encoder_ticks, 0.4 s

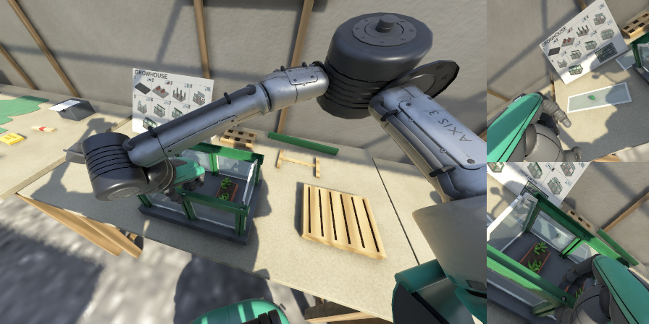R joints 115 7 -104 110 75 -97 133, 405 52 156, 0 3 -100, 85 -52 -1, 23, tips 15 26 125, 24 64 126, 6 65 126, -10 43 55, -22 42 51. L joints 66 69 -21 87 83 -91 -11, 520 440 318, 0 0 -100, -94 34 0, 19, tips 15 -23 124, 15 -70 125, 7 -44 74, -10 -40 66, -21 -39 59. Torso joints 239. Base. Head -14 37. Camera 141 -21 495, 69 -20 -69, -25 -97 3
3358,2131,867,3304,2902,943,3567,23,15,26,125,24,64,126,6,65,126,-10,43,55,-22,42,51,2795,2833,1809,3041,2987,1012,1920,19,15,-23,124,15,-70,125,7,-44,74,-10,-40,66,-21,-39,59,239,0,0,2048,1885,2466

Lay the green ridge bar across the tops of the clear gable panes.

3358,2131,867,3304,2902,944,3567,36,15,21,125,24,72,126,6,72,126,-10,41,59,-22,41,54,2795,2833,1809,3041,2987,1012,1921,19,15,-23,124,15,-70,125,7,-44,74,-10,-40,66,-20,-39,59,239,0,0,2048,1885,2466
